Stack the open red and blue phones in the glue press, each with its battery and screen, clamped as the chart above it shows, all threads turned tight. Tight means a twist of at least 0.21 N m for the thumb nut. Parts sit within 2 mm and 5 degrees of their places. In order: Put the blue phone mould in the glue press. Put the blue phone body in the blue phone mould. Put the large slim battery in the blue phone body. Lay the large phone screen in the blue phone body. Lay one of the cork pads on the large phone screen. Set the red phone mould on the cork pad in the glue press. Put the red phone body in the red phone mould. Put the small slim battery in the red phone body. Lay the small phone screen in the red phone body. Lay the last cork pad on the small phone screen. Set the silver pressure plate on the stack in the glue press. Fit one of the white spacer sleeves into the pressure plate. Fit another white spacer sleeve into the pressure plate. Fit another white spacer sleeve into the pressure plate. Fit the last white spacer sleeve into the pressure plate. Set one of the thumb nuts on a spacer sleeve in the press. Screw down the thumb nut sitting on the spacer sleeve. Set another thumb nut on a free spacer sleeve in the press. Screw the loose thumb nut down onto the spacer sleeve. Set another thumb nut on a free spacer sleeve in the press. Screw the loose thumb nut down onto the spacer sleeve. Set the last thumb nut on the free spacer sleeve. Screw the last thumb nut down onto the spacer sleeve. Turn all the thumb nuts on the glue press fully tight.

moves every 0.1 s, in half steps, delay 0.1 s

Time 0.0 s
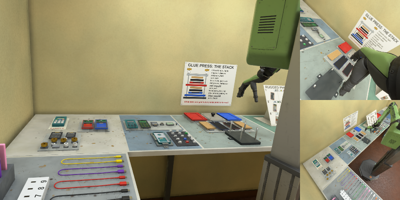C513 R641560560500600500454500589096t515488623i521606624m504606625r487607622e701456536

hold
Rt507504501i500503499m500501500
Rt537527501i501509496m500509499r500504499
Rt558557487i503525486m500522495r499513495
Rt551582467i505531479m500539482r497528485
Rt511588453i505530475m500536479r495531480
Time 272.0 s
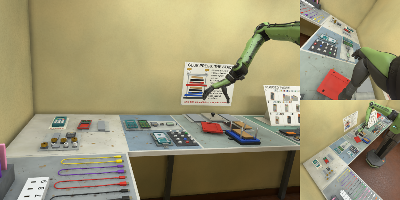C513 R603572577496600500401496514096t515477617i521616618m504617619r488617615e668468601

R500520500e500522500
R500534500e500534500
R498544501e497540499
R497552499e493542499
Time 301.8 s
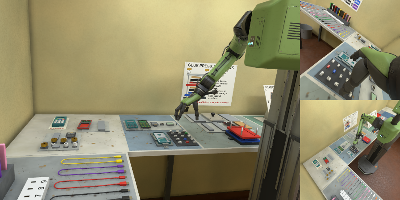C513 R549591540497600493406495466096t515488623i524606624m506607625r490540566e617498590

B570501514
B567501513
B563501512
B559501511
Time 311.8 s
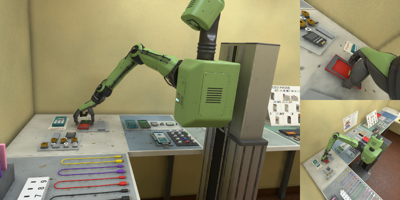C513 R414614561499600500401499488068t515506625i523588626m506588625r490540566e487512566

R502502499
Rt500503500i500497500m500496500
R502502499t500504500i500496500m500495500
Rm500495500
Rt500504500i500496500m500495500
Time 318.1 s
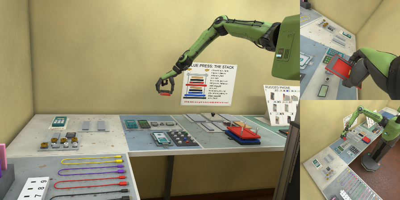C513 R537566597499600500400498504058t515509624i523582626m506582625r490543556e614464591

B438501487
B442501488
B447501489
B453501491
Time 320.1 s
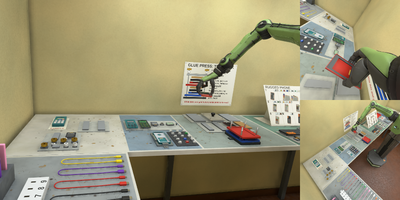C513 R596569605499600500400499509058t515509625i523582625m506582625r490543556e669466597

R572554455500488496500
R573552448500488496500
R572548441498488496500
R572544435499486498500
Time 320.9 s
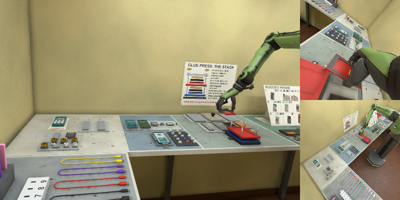C513 R626588580503600500400503491058t515509625i523582625m506582625r490543556e691483603

R556510420499486503500
R548502426499488503500
R540498436497490503500
R528496450499492503500t499510500
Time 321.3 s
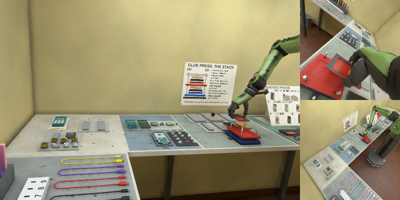C513 R638590563501600500402501481058t516510624i523583625m506582625r490543556e703491603

R519494463499494503500
R509496481
hold
R500500500
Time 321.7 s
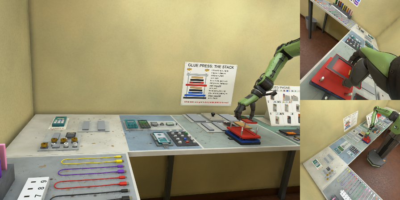C513 R641589557499600499403499478058t516509625i523582625m506582625r490543556e707494602

hold
hold
hold
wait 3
R497494497502498499500
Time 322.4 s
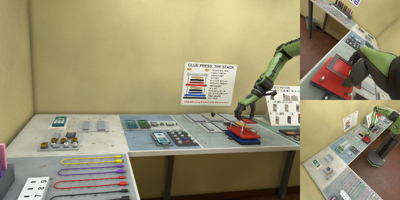C513 R641589557499600499403499478058t516509625i523582625m506582625r490543556e706494602

R496490495504498498500
R497492497
R499496498502500499500
hold
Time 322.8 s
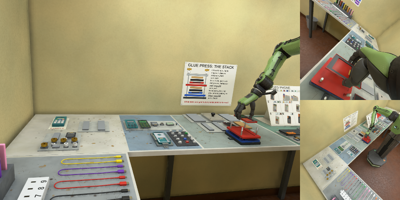C513 R640588557500600501403500477058t516509625i523582625m506582625r490543556e704491603

hold
hold
R500500500
R500504500
R500516500e504520500
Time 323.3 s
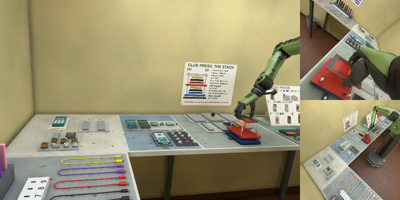C513 R640588557500600501403500477058t516509625i523582625m506582625r490543556e704492603

R500534500e506536499
R499548498e508550499
R497554499e512556497
R497554499e512554497
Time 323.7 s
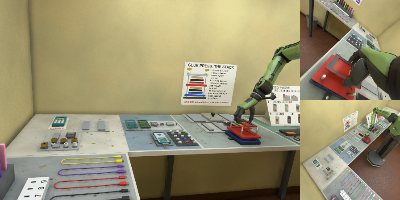C513 R641597557499600500403500477058t516509625i523582625m506582625r490543556e705501602

R497548497e504548498
R497536497e486534502
R497520497e486518502
hold
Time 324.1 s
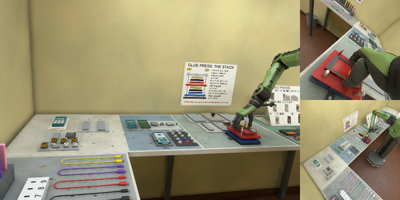C513 R640605557500600501403500477058t516509625i523582625m506582625r490543556e704509602

hold
R502498499
hold
hold
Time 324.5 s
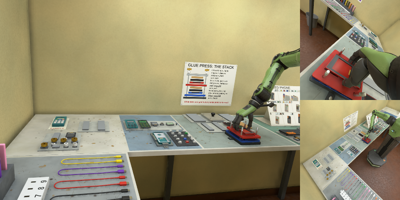C513 R640605557500600501403500477058t516509625i523582625m506582625r490543556e704508603

hold
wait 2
Rt499511499
hold
hold
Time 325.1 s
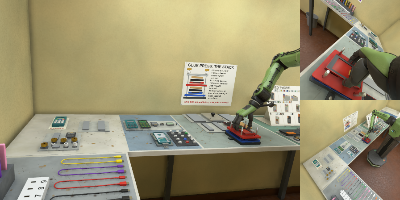C513 R640605557500600501403500477058t515509625i523582625m506582625r490543556e704508603

hold
hold
hold
R502500499
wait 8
Rt501508500i500497500m500495499
Rt500503500i500499500m500498500
Rt500499500i500501500m500501500
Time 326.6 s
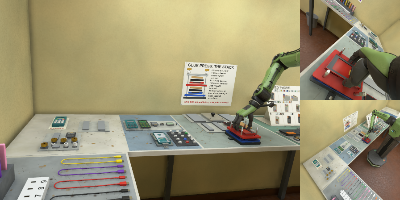C513 R641605557500600501403500477058t515509625i524582625m506582625r490543556e704509602

Rt500498500i500502500m500502500
Rt500497500i500504500m500504500
hold
Rt500499500m500503500r500499503
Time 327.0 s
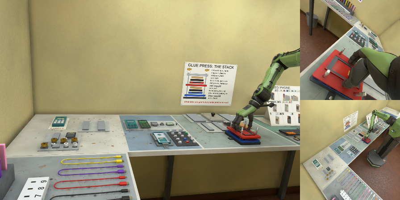C513 R641605557500600501403500477064t515507625i524585625m506585626r490543556e704509603

Ri500501500r500498506
Rr500497507
Rr500498506
Rr500499504
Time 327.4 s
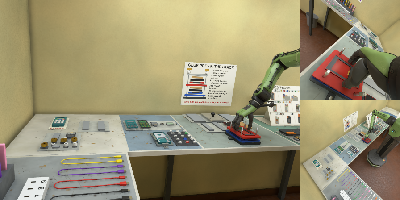C513 R641605557500600501403500477066t515506625i524587625m506587626r490541562e704509603

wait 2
Rr500500501
hold
R502490499e508496499
R502474499e508480499
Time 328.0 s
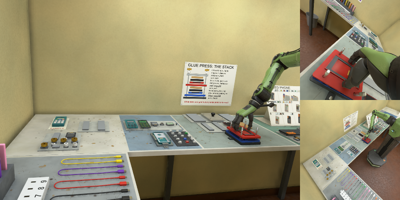C513 R641604557500600501403500477066t515506625i524587625m506587626r490540566e704508602

R500458500e502462499
R500448500500500500500e496452500
R500448500e496452500
R501456502e506460499
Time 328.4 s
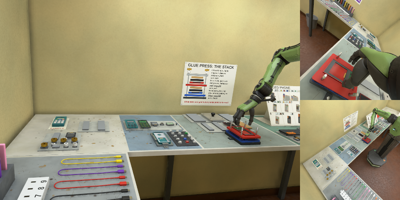C513 R640594556500600501403500477066t515506625i524587625m506587626r490540566e704498602

R501472502e508474499
hold
hold
R499500498
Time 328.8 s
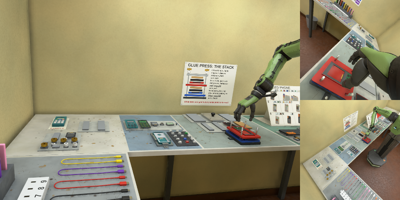C513 R641591557500600501403500477066t515506625i524587625m506587626r490540566e705495602

hold
hold
B501500500
B505500502
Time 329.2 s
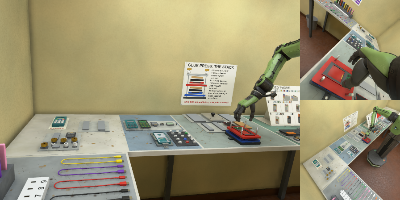C513 R641591557500600501403500477066t515506625i524587625m506587626r490540566e704495602

B512500506
B520500510
B527500513
B534501517
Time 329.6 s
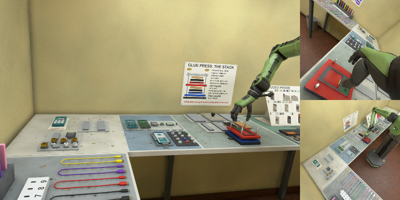C513 R632591555500600501403500475066t515506625i524587625m506587626r490540566e694495602

B541501520
B547501521
B552501522
B557501526
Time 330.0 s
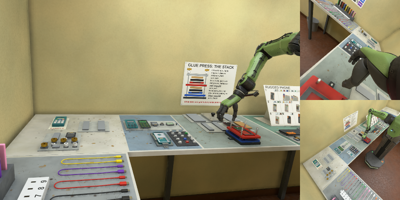C513 R607591549500600501405500469066t515506625i524587625m506587626r490540566e667495600

B562502529
B566502531
B568502531
B571502531
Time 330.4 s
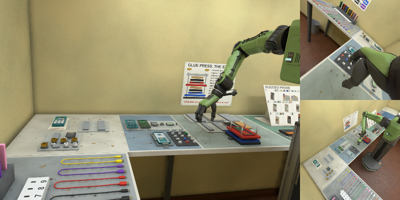C513 R573591539500600501408500460066t515506625i524587625m506587626r490540566e628495595

B572502533
B574503534
B574503534
B573502533
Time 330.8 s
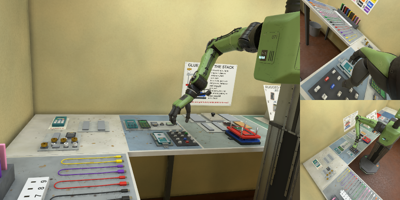C513 R536591523500600501413500451066t515506625i524587625m506587626r490540566e585495585

R499498498 B571502531
B569502532
B567502531
B564502528
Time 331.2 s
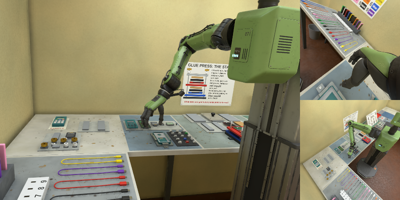C513 R503591505500600501418500443066t515506625i524587625m506587626r490540566e545495571

B560502527
B554502524
B549501522
B543501518
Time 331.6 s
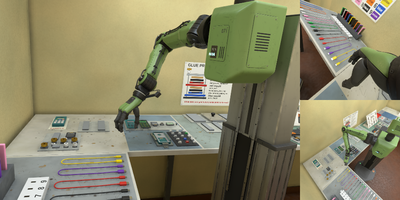C513 R477591489500600501422500437066t515506625i524587625m506587626r490540566e515495558

R503500503 B537501516
B530501514
B523501510
B515501506
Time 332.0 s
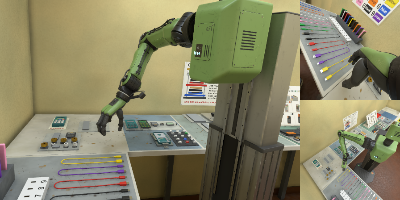C513 R463591478500600501425500434066t515506625i524587625m506587626r490540566e498495549

B508501503
hold
hold
hold
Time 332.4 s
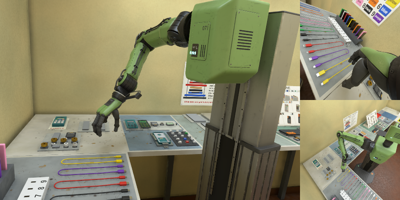C513 R462591478500600501425500434066t515506625i524587625m506587626r490540566e496495548

hold
hold
R478508519502506499500t500505500i500495500m500495500 B500500500
R454516540501514497500
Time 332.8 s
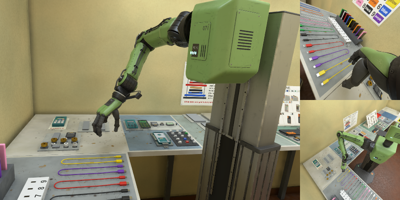C513 R460591479500600501424501435065t515507625i524586625m506586626r490540566e495494548

R436520557501518497500m500495500
R426518566503520497500t500504500i500496500m500496500
R421512568503520497500t500499500i501500500m500499500
R421504568502522499500t500504500i500498500m500497499r500500499
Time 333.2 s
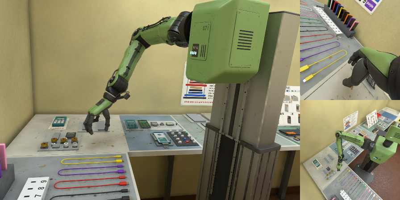C513 R445595492503600502416504446054t515512625i524581625m506581626r490540566e489490545

R421496568500522500500t500502500m500499500r501500500
R421490568501520502500t500503500m500498500
R420484566501520502500t500507499i500495499m500496499r500501498
R420476562501520502500t500501500i500499500m500499500r500500501
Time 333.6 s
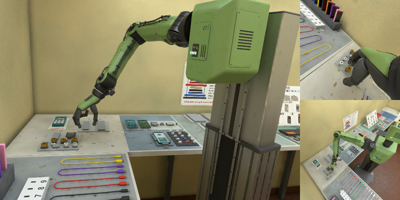C513 R428593507503600502409503459049t515515624i524579625m506578625r490540565e483485542

R423470558500520504500m500501500r500500501
R428468554500520504500
R437468546500516504500i500501500
R446470537499512503500
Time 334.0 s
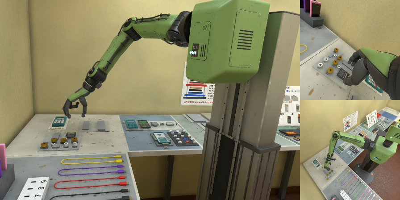C513 R413587518501600501404501472049t515515625i524579625m506579625r490540566e478481538

R458474528499510503500
R470480520499508503500
R485488511
hold
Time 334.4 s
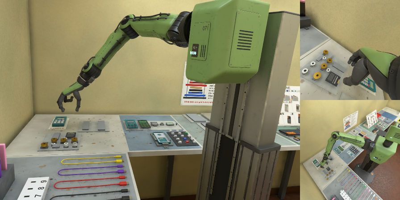C513 R406582523500600500403499478050t515515625i524579625m506579625r490540566e476479536

hold
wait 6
R503502501
R508504503
hold
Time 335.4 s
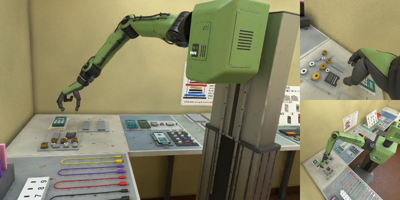C513 R406583523499600500403499477050t515515625i524579625m506579625r490540566e477480537

hold
hold
R499502498
R499508498e501510502
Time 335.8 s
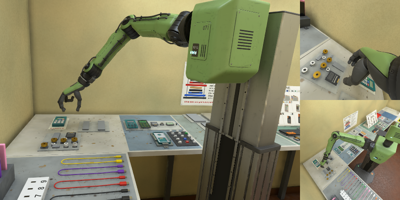C513 R407583523499600500403499477050t515515625i524579625m506579625r490540566e477480537

R500520500e501520502
R500534500e501534502
R500546500e500542500
R498556501e497546497
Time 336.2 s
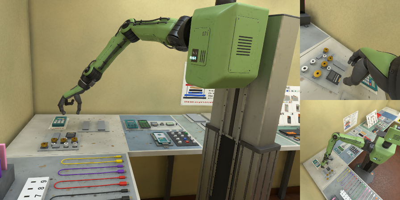C513 R407590523499600500403499478050t515515625i524579625m506579625r490540566e477486537

R497558499e497544497
R497552499e499544498
R496550500e500546500
R496552500e500546500
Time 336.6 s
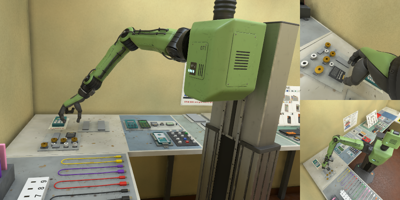C513 R408600523500600501402500478050t515515625i524579625m506579625r490540566e477496537

R496552500e500546500
R495552498e500544500
R495550498e500546500
R497548499e503546501
